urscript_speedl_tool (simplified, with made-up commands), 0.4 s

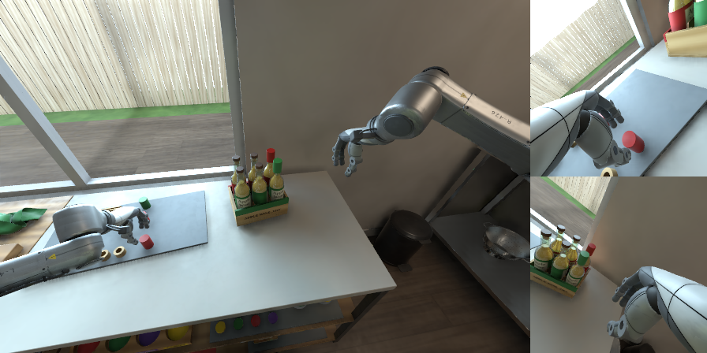R 226 355 462, 0 100 0, -17 0 99, 35, tips 14 25 134, 26 76 136, 7 77 135, -11 44 71. L -430 598 403, 0 100 0, 4 0 -100, 46, tips 13 -20 134, 26 -82 136, 6 -82 136, -11 -44 71. Base. Camera 1487, 0 65 76, 100 0 0

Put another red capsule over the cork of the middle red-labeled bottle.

right: speedl(in_tool([0.000, 0.000, 0.000, 0.00, 0.00, 0.00]), a=5)
right: rq_move(169)
right: set_thumb([0.000, 0.000, 0.000])
right: set_index([0.000, 0.000, 0.000])
right: set_middle([0.000, 0.000, 0.000])
right: set_ring([0.000, 0.000, 0.000])
left: speedl(in_tool([0.004, 0.001, 0.000, 0.00, 0.00, 0.00]), a=5)
left: rq_move(142)
left: set_thumb([0.000, 0.000, 0.000])
left: set_index([0.000, 0.000, 0.000])
left: set_middle([0.000, 0.000, 0.000])
left: set_ring([0.000, 0.000, 0.000])
set_base([0.000, 0.000, 0.000])
